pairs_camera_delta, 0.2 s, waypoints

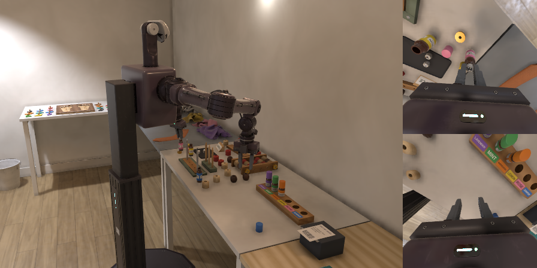R 205 148 1595, 0 95 30, 90 13 -42, 40. L -144 17 2315, 13 89 44, -77 -19 61, 17. Base. Camera 809, 0 -95 -30

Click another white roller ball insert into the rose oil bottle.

R: position x=+0 y=+0 z=+0 | L: position x=+2 y=+1 z=+3 rotation rx=-4.2 ry=-1.1 rz=+3.7 grip=-17 | base forward=+0 left=+0 turn_left=+0.0
